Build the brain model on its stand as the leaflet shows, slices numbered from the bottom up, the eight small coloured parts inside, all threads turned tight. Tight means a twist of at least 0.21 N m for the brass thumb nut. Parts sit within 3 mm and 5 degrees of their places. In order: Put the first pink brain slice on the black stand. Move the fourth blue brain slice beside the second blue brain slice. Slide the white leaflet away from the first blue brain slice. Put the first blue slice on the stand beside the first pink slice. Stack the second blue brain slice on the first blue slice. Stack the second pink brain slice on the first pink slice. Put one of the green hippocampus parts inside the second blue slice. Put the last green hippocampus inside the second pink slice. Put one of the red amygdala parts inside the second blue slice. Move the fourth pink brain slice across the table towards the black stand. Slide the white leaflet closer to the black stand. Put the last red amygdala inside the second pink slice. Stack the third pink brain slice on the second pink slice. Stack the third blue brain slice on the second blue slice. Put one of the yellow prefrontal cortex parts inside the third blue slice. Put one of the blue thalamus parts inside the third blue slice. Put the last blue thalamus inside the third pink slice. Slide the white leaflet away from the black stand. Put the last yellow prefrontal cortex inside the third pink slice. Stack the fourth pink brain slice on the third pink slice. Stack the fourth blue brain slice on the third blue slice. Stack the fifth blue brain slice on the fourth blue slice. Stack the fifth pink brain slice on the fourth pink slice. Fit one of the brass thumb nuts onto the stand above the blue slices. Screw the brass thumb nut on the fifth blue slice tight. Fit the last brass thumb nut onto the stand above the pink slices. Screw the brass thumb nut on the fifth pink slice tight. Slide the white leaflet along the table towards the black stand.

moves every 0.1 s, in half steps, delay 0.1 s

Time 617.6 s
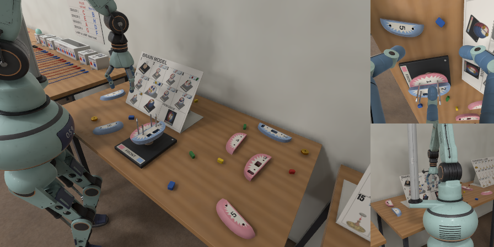C535 R438598458499600501596501528088t500448646i545526646m455527646e395467425

R441512590501442501500
R446514591501442501500
R449516594501442501500
R454518596503440500500
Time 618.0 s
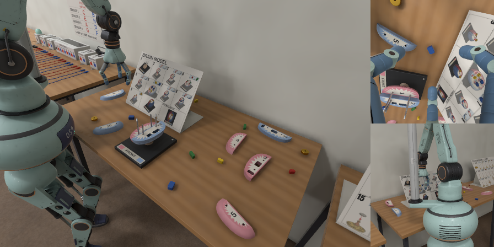C535 R427600474499600500578501562088t500448646i545526646m455527646e394469431

R460522596503440500500
R466524598501442501500
R472526601501442501500
R480530603503442500500
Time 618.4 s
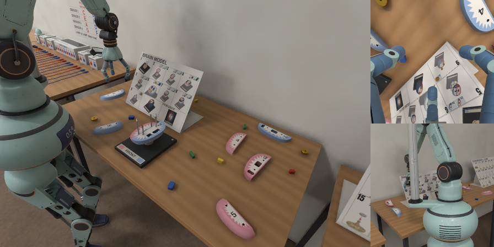C535 R418606498499600499540501592088t500448646i545526646m455527646e395475448

R487532604503442500500
R496532604500444500500
R503534605500444500500
R513538606503446500500
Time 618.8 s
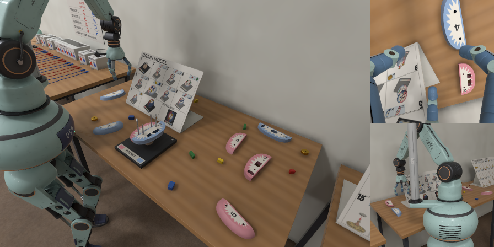C535 R416612520499600498498502600088t500448646i545526646m455527646e397486465

R521540605503448500500
R533540604503450500500
R540544605503452500500
R548546599501458499500
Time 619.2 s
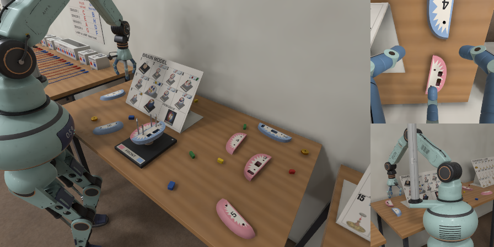C535 R421620540498600499464501593088t500448646i545526646m455527646e399499476

R555544595501464499500
R554542583501470499500
R550540567503478500500
R541536547503488500500
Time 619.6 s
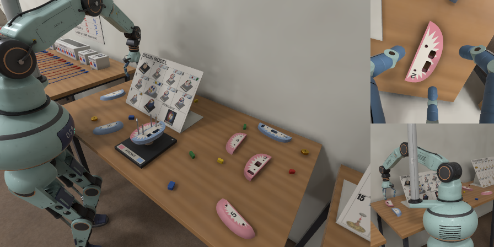C535 R433630561498600498440501580088t500448646i545526646m455527646e405528490

R530530532
R517518517503498497500
hold
hold
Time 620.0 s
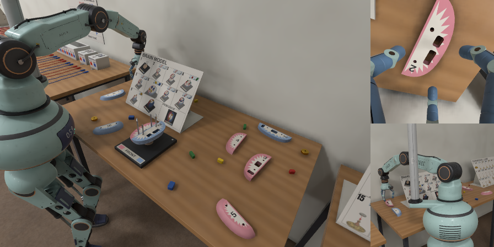C535 R437634565499600499438500579088t500448646i545526646m455527646e406538492

hold
R500526500
R499550501500498500500
R499556501
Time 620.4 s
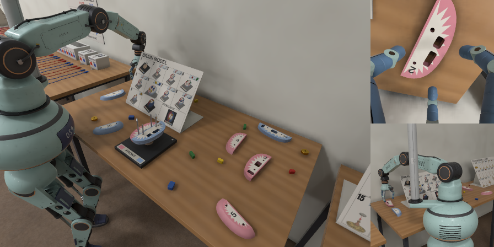C535 R437640565499600499438500578088t500448646i545526646m455527646e406542492

R500544500
R501526499
R500508500
hold
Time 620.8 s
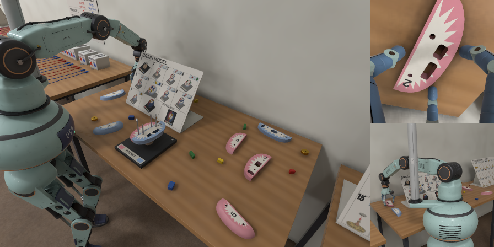C535 R437646565499600499437500578088t500448646i545526646m455527646e406547493

hold
Rt500505500i495498500m504497500
hold
Rt500505500i495498500m504497500
Rt500505500i496497500m504497500
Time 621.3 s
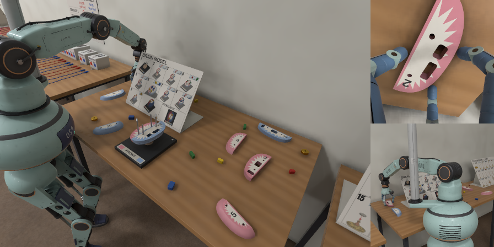C535 R436646565499600499437500578079t500452646i541524646m459524646e406547493

Rt500505500i496497500m504497500
Rt500505500i496497500m504498500
Rt500499500i496498500m504498500
Rt500501500i499499500m501499500
Rt500505499i494496499m506496499
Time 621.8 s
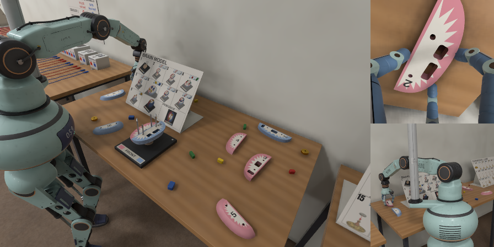C535 R436646565499600499437500578072t500455646i537522646m463522646e406547493

Rt500511498i490493498m510493498
R500496500t500513498i487491497m513492497
R500476500m511492498
R497452497t500515498m509490498
R481428483i493492498
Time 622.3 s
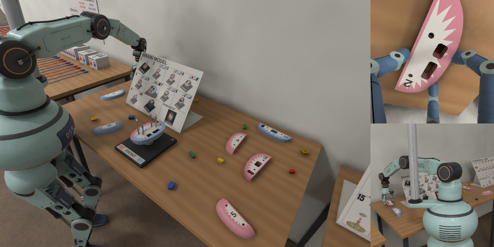C535 R436642565499600499438500578064t500456646i532520646m468521646e406542492

R461416463t500514498i494491498m507489498
R441414440500498500500
R427422416
R426430399499496501500t500514497i495490498m507488497
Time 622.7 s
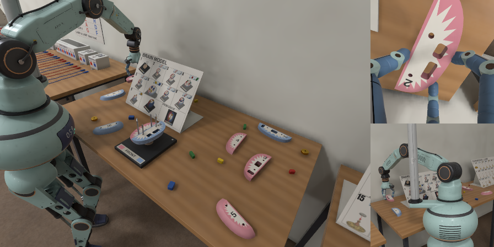C535 R429628558500600500437500578064t500456647i531520646m467521646e403520488

R433436392
R443440384496496502500m506488497
R454444378496494502500
R469448373499494501500i496491498m505488498
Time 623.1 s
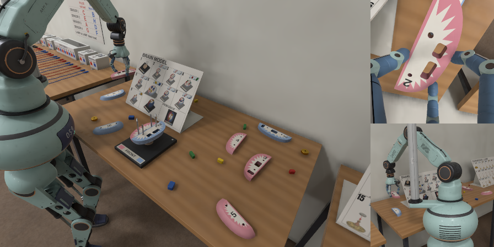C535 R414612532500600500435500576064t500455647i532519646m467520646e394488468

R484452371499494501500
R501458367496494502500
R518464366496494502500i497491499m505488498
R532468368497494500500
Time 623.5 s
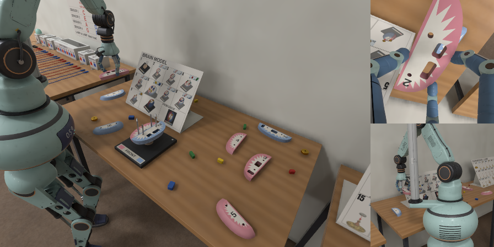C535 R411602503499600500432499573064t500455647i531519646m467519646e391473447

R545472369497494500500i498490499m505489498
R558480372497494500500
R568486376497494500500
R575490380497494500500
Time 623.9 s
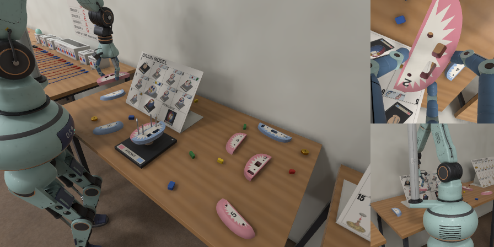C535 R422597476499600501428499570064t500454647i532518646m467519646e391467429

R580494384497494500500
R586500386497494497500
R590506387497494497500
R590512393
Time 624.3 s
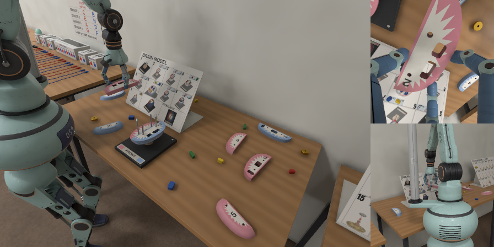C535 R439596452499600501425498566064t500454647i532518646m467519646e395467421

R589516397499496499500
R579522409497496497500
R562526424497496497500
R545528444
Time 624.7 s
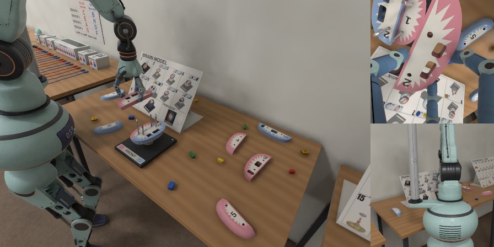C535 R456601431498600501423498564064t500454647i532518646m467519646e406471417

R529526464
R516518482
hold
hold
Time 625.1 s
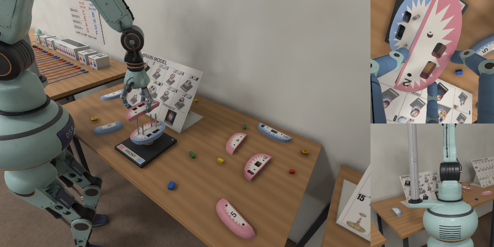C535 R461605425499600501423498564064t500454647i532518646m467519646e410473416

hold
R500502500499502499500
R500506503497502497500
R500508506497502497500
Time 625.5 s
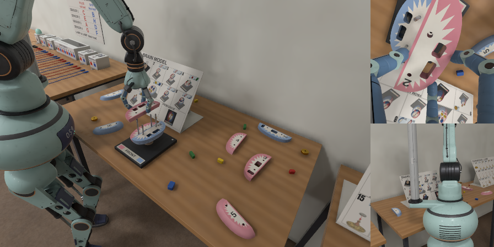C535 R462606425500600500423500564064t500454647i532518646m467519646e411473416

R502508504498504496500
R501510501
R499510499
R500510500
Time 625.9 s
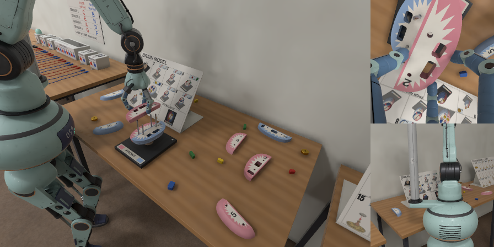C535 R462607425502600499425502566064t500454647i532518646m467519646e411474417

R500510500
R500510500
R500510500
R500510500
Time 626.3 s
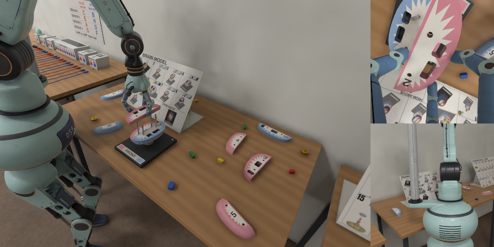C535 R462610425502600499425502566064t500454647i532518646m467519646e413475417

R500508500
R500508500
R500510500
R500508500
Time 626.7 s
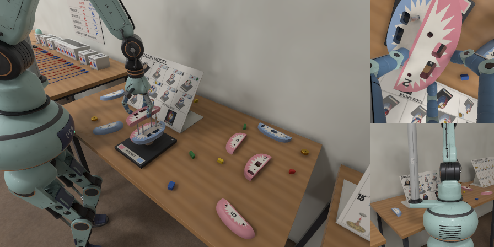C535 R462612425502600499425502566064t500454647i532518646m467519646e415476417

hold
hold
hold
R500518500
R500536500
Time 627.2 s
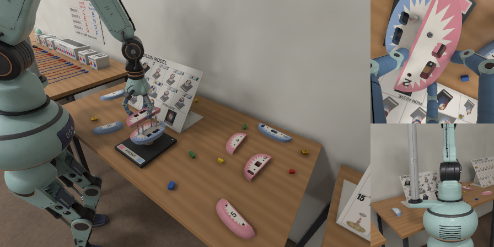C535 R462613425502600499425502566064t500454647i532518646m467519646e416476417

R500546500
R500546500
R500538500
R500526500
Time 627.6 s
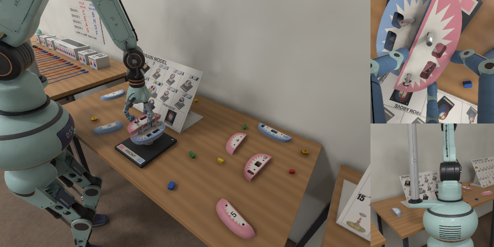C535 R462622425502600499425502566064t500454647i532518646m467519646e423481419

R500514500
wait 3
Rt500508499i499496499m503495499
Rt500501500i499500500m501500500
Rt500498500i502501500m498501500
Rt500496500i504502500m496502500
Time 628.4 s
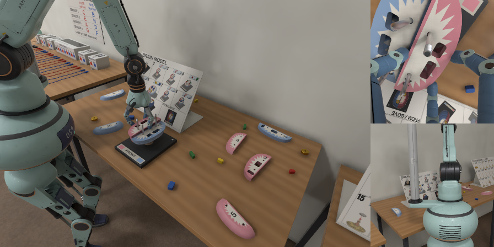C535 R462626425502600499425502566065t500454647i532519646m467520646e426484419

Rt500490500i514507500m487506500
R500496500t500492500i515508500m486507500
R500480500t500498500i510506500m491505500
R499460499i504502500m497502500
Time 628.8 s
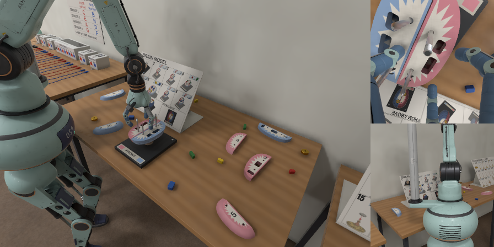C535 R462625425502600499425502566086t500445647i542524647m457525646e425483419

R499436499
R500422500
R500426500
R500440500i499500500
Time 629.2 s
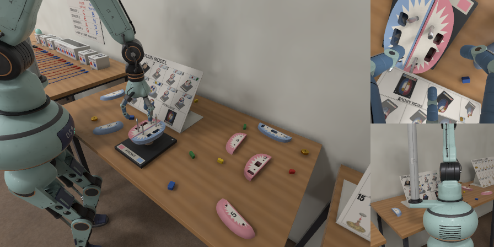C535 R462611425502600499425503566090t500447647i546527646m454527646e412474417

R501464501
hold
hold
hold
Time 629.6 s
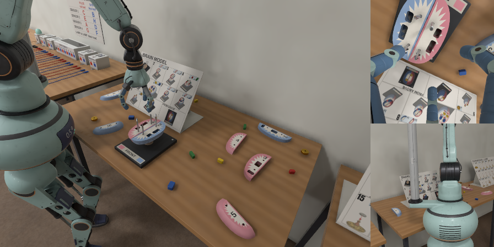C535 R462604426502600499425502566090t500447647i546527646m454527646e409472416

R511482494t500505500i495497500m505497500
R526464486t500512500i490494500m511494500
R558464471500498503500i490494500m510494500
R590478460500496503500t500512499i490494500m510494500
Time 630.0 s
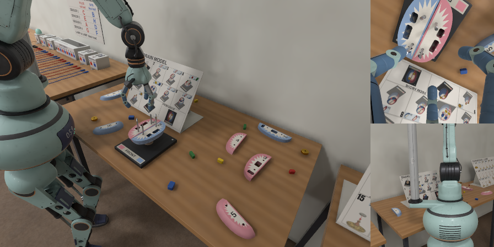C535 R464601424502600499425502566081t500452647i542524647m458524646e408471415

R613504448501496501500t500512500i490494500m510494500
R619530445500496500500t500512500i490494500m510494500
R616556445500496500500t500512500i490494500m510494500
R608574449500494500500t500502499i497498499m503498499
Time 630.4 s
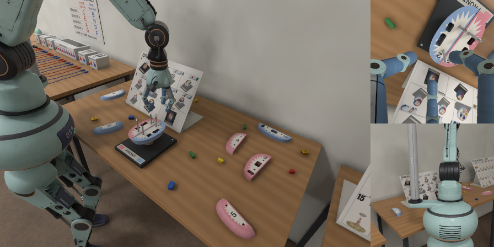C535 R490602413500600500422500563048t500469647i529517647m472517647e427484410

R597588455500496500500t500506498i493496498m507496498
R587596460500496500500t500501500i499499500m501499500
R569592468t500505499i495497499m505497499
R551584476t500506499i494496498m506496498
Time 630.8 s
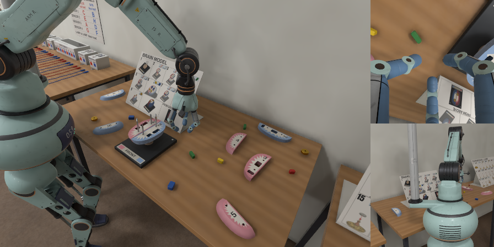C535 R508618404498600501420498561036t500474646i523513645m477513645e442501407

R533568484t500499500i500500501m500500501
R518550492t500502500i497498500m503498500
R508528497t500499501i501501501m499501501
Rt500504499i496498498m504498498
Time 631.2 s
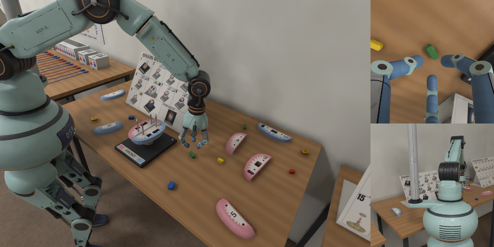C535 R516634400498600500420498560030t500477645i520511646m480511646e451516404

Rt500498501i502501501m498501501
R499500501
R500504503500498500500
R500526506500496500500
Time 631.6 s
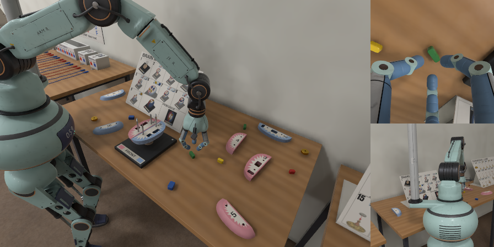C535 R516634400499600500420499560031t500476646i520512646m480512646e451516404

R500548508500494500500
R500552506
R500544503
R500524500
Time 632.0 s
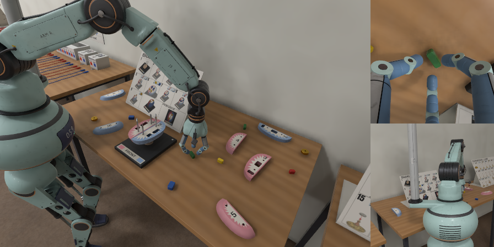C535 R516642402498600500418498558033t500475646i521512646m479512646e453521405

R500508500
hold
hold
Rt500505500i496498500m504498500
hold
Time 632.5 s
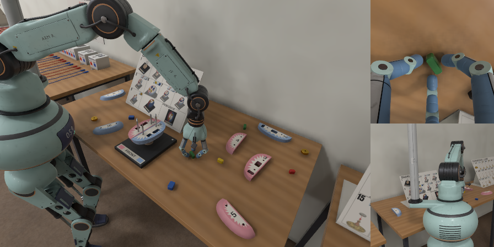C535 R516646402499600500418499558033t500475646i521512646m479512646e454523405

Rt500505500i496498500m504498500
Rt500505500i496498500m504498500
Rt500505500i496498500m504498500
Rt500505500i496498500m504498500
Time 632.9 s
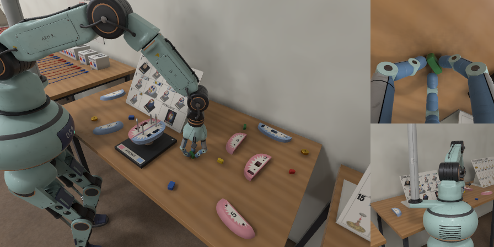C535 R516646402499600500418499558021t500482647i517510647m483510647e454523405

Rt500505500i495497500m504497500
Rt500501499i497498499m502499499
Rt500504498i493496496m506497497
Rt500505496i490495494m508496495
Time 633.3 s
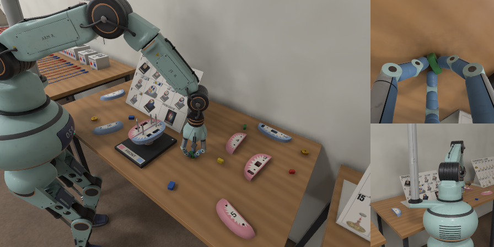C535 R516645402499600500418499558017t500485647i515509648m485508647e454523405

R500490500i491495495m508497496
R500470500t500504498m507499497
R494448500500504500500
R483430504500510500500t500502500m505502499
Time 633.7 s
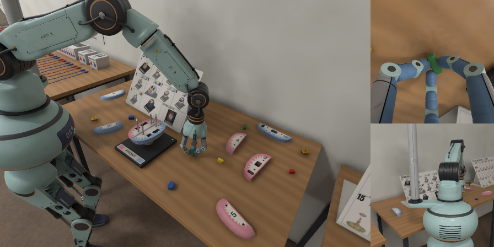C535 R516641402499600500419499558012t500488645i515509647m488505645e453521405

R467420510500522500500
R450422517500540500500m505503499
R442430520500552500500
R437436522500556503500
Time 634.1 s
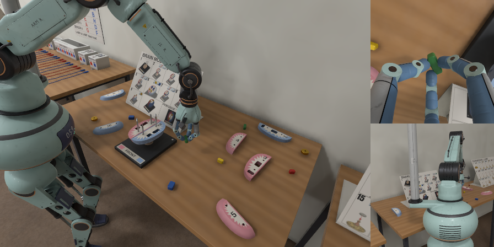C535 R508625404500600500433500575012t500488645i516509647m488505645e445506406

R435438522500560503500
R435442522500560503500
R436448521501560501500
R437450522501560501500i490494495m505504499
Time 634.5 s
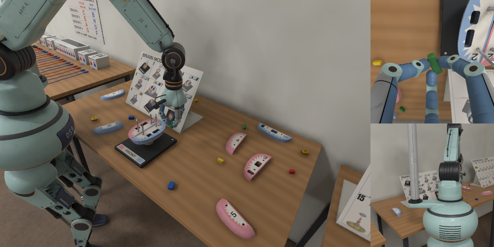C535 R494612409500600500472500596012t500488645i516509647m489506645e433490409

R442458520500554503500
R446470519500546503500
R457486515499534501500
R472504510499522501500
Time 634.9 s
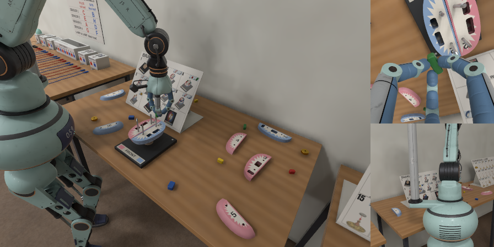C535 R481604413500600500511500599012t500488645i516509647m489507645e420479411

R483512507501512501500
hold
hold
hold
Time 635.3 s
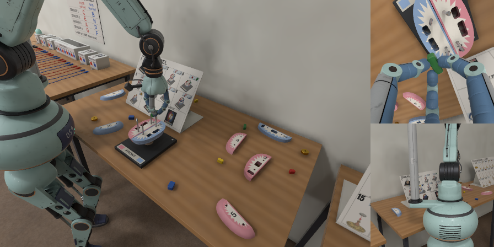C535 R479605414499600500517500599012t500488645i516509647m489507645e420479411

R503514500502498504500t501501499i489494494m503502499
R503530500503498505500
R503542500502498504500
R501550501
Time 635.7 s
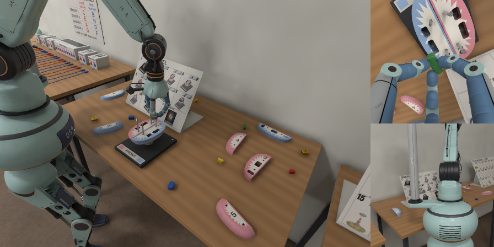C535 R479611414496600502515499599012t500488645i516508646m489506645e424482411

R500554500
R500552500
R500544500
R500534500
